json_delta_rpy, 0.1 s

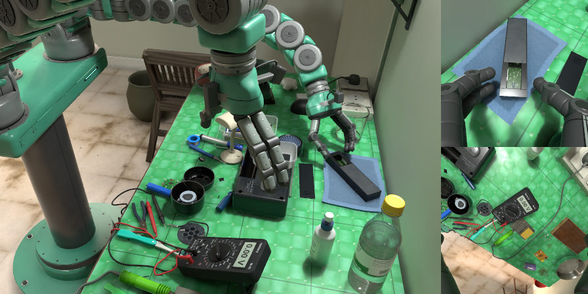R 745 -478 275, 7 -2 -100, 68 -73 6, 126, tips 0 -97 131, 12 95 133, -12 96 133. L 949 -123 46, 41 -60 -68, -83 -56 0, 51, tips 0 34 145, 12 -33 147, -12 -35 147. Camera 811 -951 657, -15 78 -61, 98 19 0

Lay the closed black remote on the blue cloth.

{"left": {"position": {"x": -0.1, "y": 0.0, "z": 18.3}}}
